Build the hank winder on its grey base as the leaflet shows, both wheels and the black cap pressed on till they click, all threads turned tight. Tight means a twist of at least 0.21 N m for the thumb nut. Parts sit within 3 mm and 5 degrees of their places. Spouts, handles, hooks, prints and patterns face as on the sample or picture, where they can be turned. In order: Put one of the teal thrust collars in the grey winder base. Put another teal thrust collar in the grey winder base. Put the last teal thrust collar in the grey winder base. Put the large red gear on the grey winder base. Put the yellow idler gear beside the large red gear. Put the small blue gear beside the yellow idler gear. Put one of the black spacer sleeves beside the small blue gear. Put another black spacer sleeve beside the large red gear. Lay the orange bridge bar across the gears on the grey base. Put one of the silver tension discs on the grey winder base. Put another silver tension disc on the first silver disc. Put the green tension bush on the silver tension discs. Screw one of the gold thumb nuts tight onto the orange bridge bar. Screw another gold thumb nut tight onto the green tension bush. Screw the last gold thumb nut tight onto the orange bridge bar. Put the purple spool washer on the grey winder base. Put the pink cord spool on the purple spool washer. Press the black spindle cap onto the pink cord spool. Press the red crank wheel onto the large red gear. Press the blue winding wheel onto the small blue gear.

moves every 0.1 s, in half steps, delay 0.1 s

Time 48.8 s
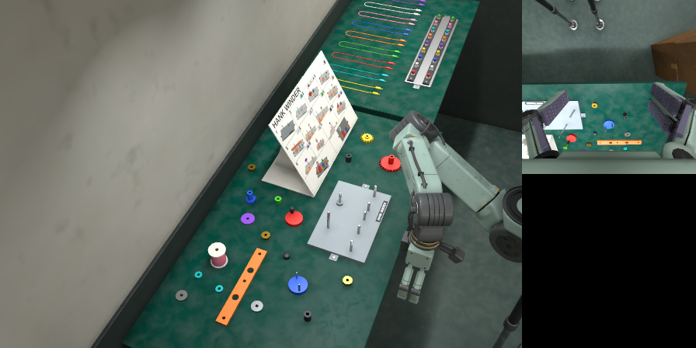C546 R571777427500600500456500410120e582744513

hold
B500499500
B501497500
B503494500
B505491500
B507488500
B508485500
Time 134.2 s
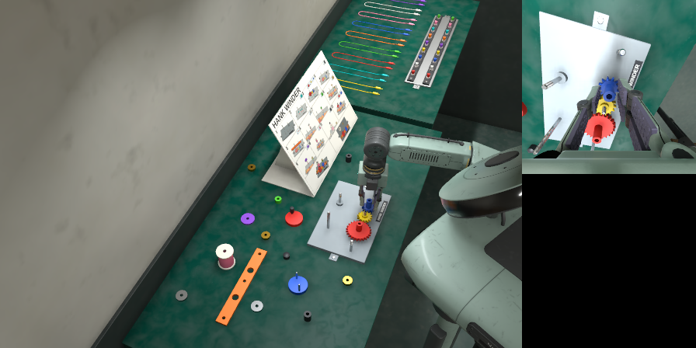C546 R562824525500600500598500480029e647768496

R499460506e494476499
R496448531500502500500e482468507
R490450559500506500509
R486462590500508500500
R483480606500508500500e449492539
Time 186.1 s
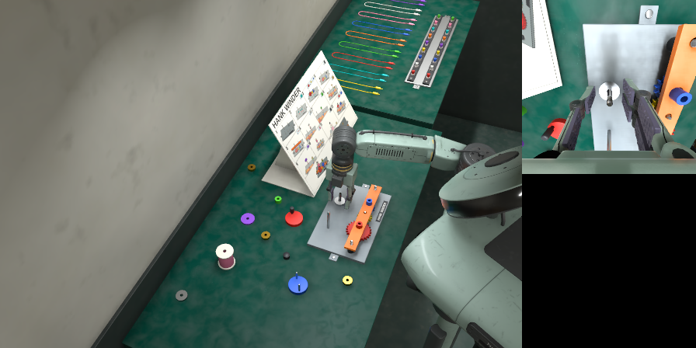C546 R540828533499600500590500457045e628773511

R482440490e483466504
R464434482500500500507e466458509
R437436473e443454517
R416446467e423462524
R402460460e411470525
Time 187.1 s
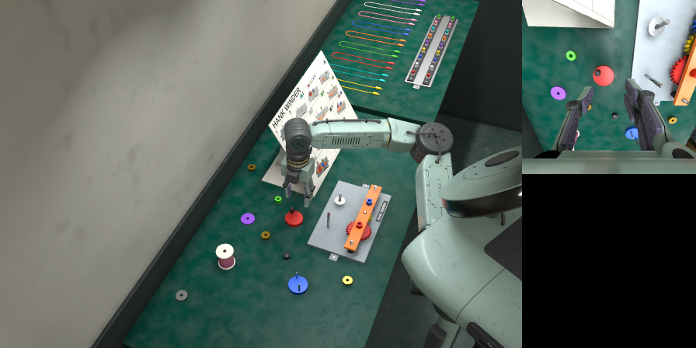C546 R501807517500600500590500457052e591758518

R399500451e399494498
R401502447e401496493
R404506444e403498487
R405508442e404500481
R409508439e405502477
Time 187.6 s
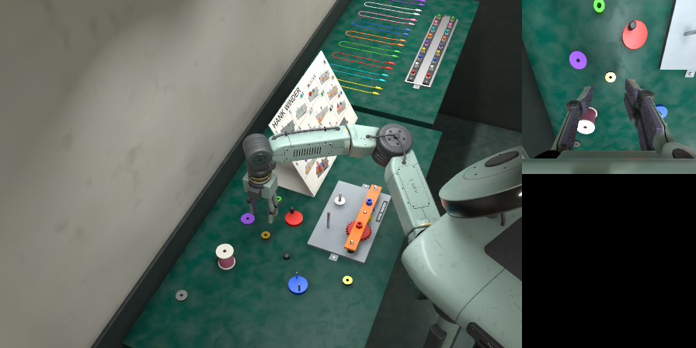C546 R475808503500600500590500457052e565757516

R408510435e406502471
R411514434e410504466
R413516433
R417516430
R418518426500500500500e415512451
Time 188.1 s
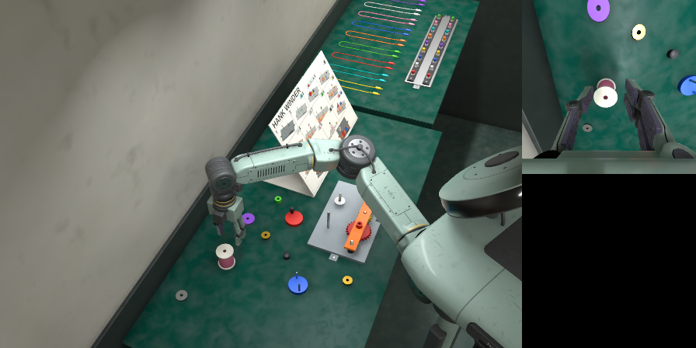C546 R450812484500600500590500457052e540759506

R417520423e416508442
R420520422
R422524423
R422528423
R421534425e429522422
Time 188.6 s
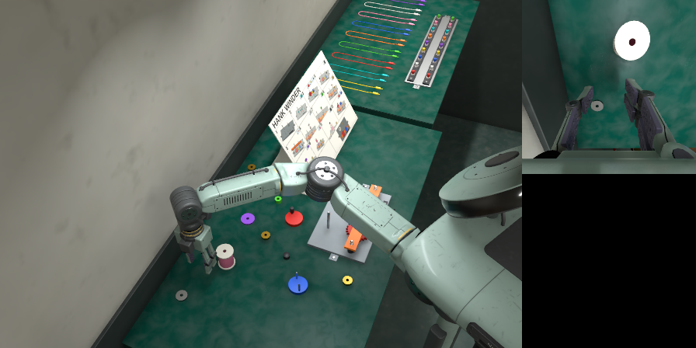C546 R432818466501600500590499457052e518764489

R428538430e436522421
R449544452e458526445
R474544478e480524476
R493534497
R497518501
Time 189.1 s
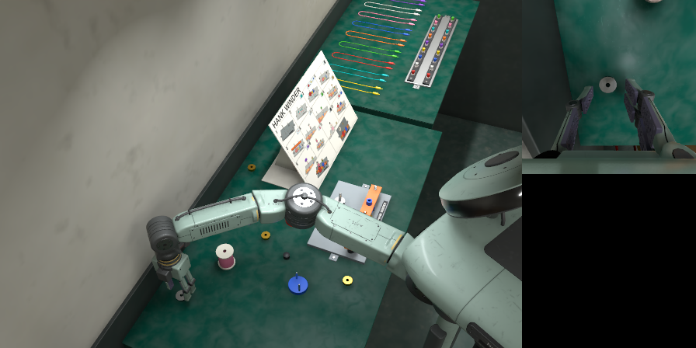C546 R421828455500600500590499457052e508769477

hold
hold
R502500501
hold
R500502500
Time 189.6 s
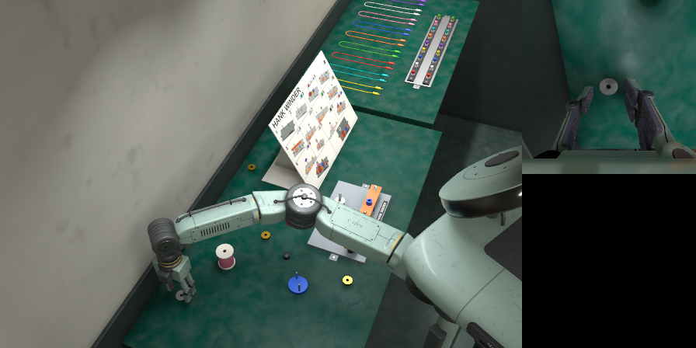C546 R421828455500600500590500457052e508770477

R499516502
R499528502500500500489
R499528502
R500516500
R500508500
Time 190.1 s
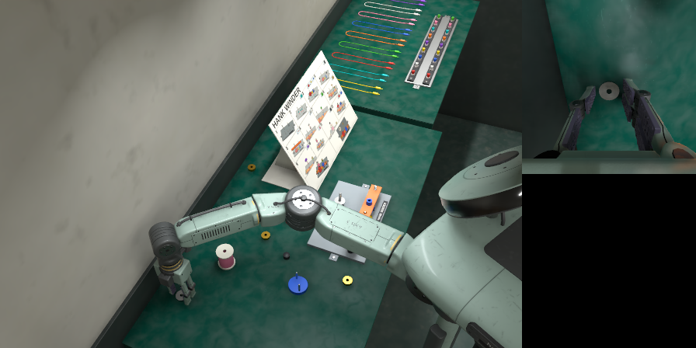C546 R420833456500600500590500457041e508773478

hold
hold
R500500500500500500490
R500500500500500500460
hold
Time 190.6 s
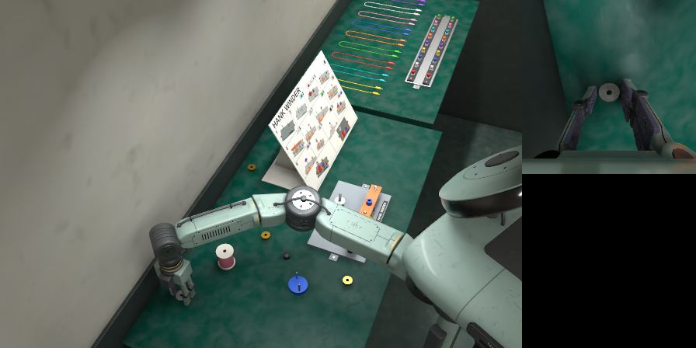C546 R420834456500600500590500457035e508773478

hold
hold
hold
hold
hold
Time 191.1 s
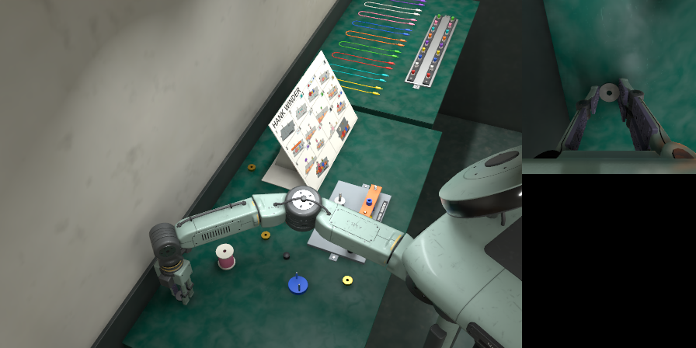C546 R420834456500600500590500457031e508773478

hold
hold
R500480500
R506460502
R524442515e524466525
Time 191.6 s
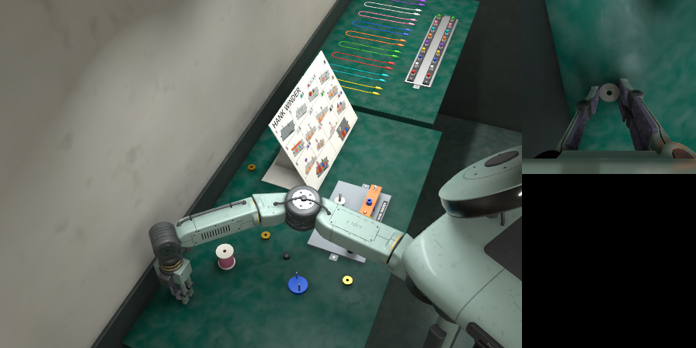C546 R421830456500600500590500457031e508771478

R546438530e541458548
R569442547e559456566
R585450556
R593462562
R596468565e590476575
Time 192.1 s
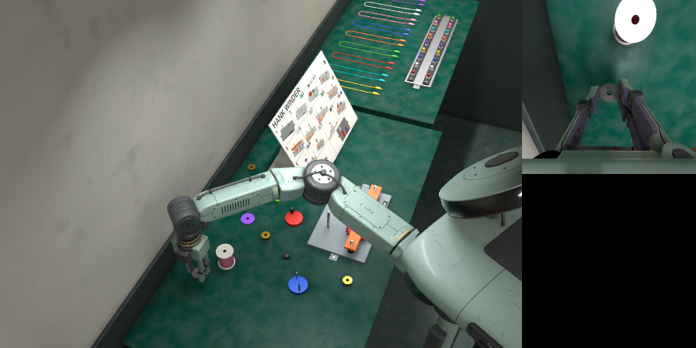C546 R438816467499600500590501457031e525762495

R598474566e593478568
R597476563e595478558
R601480565e601484554
R601482565e601490548
R598486566e602494541
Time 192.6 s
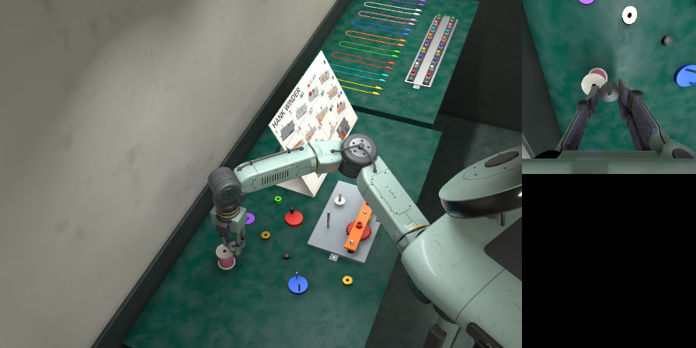C546 R464810484499600500590501457031e551757511

R598488566e602496535
R602490567e607496528
R599492564e606502521
R597494563e605504514
R600494567e609506510
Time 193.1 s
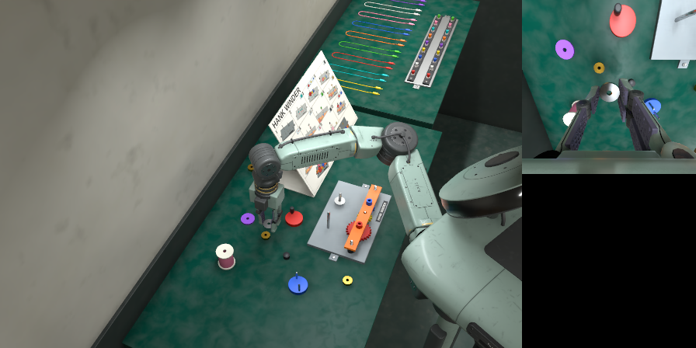C546 R490808501499600500590501457031e579757518

R598496566e603508503
R598498566e601512497
R600500567e599514492
R600502567e600514486
R601506565e595518482
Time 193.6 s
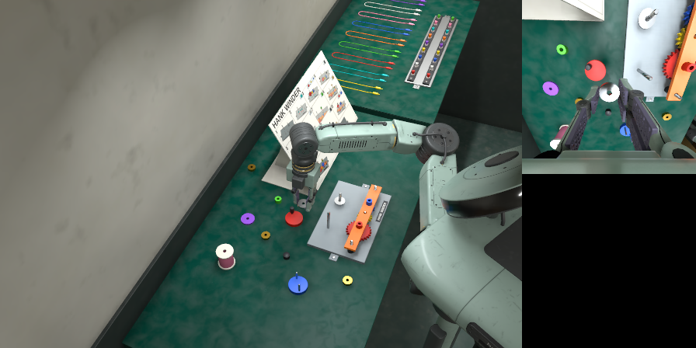C546 R516807518499600500590500457031e606760516

R597508563e587520479
R597512563e583518474
R591520561e572520474
R563532542
R532538522
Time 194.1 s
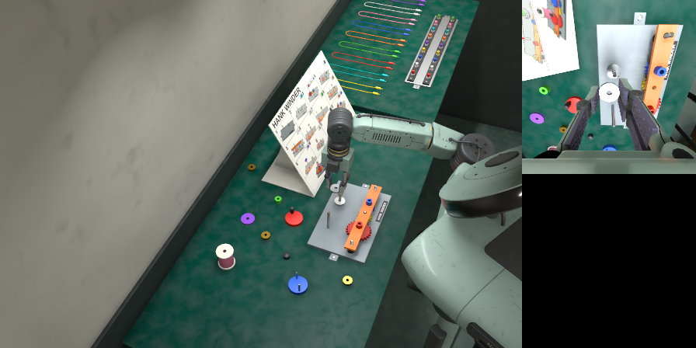C546 R539812533499600499590500457031e625766511

R512532507
R504518502
R498508499
hold
hold
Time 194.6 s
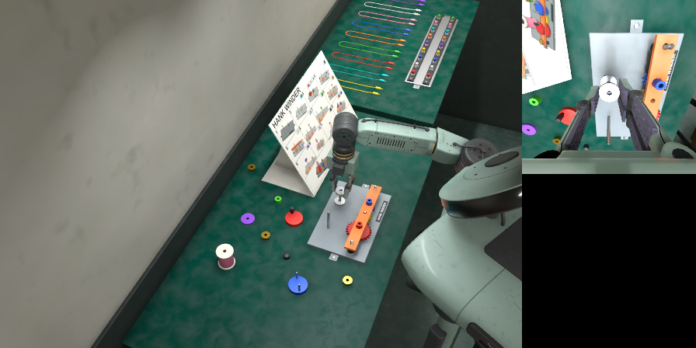C546 R540817534500600500590500457031e627768510

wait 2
R500502500
R500506500
R500510500
R500512500
R500512500
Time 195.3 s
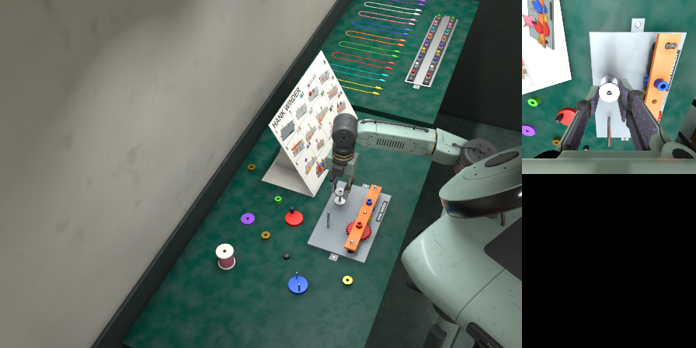C546 R540818534500600500590500457031e627769511

R500512500
R500512500
R500512500
R500512500
R500512500
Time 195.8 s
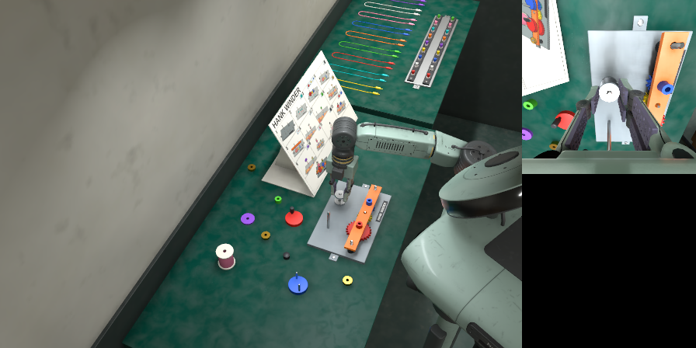C546 R540822534500600500590500457031e627771511

R500512500
R500512500e503500499
R500510500
R500510500
R500512500
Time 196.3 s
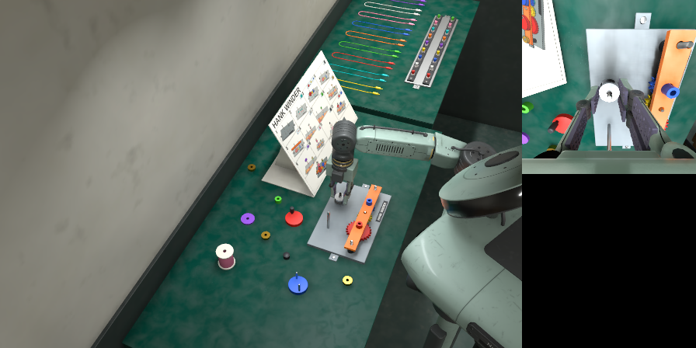C546 R540824534500600500590500457031e627772511

R500512500
R500512500
R500510500
R500506500
hold
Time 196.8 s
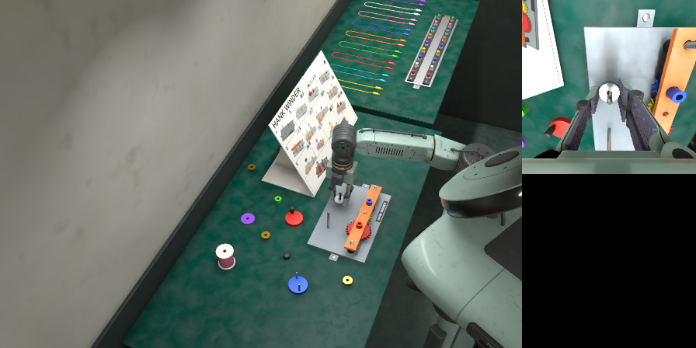C546 R540827534500600500590500457031e627774511

hold
R500500500500500500514
hold
hold
hold
hold
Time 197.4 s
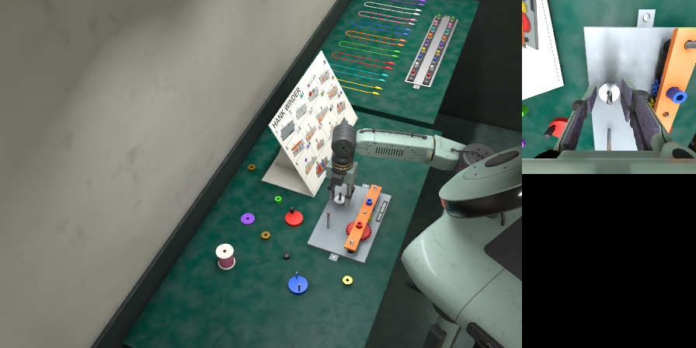C546 R540827534500600500590500457045e627774511

hold
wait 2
R500484500
R498466499500502500500
R486450496500518500500e488468502
R468448488500538500500e473456506
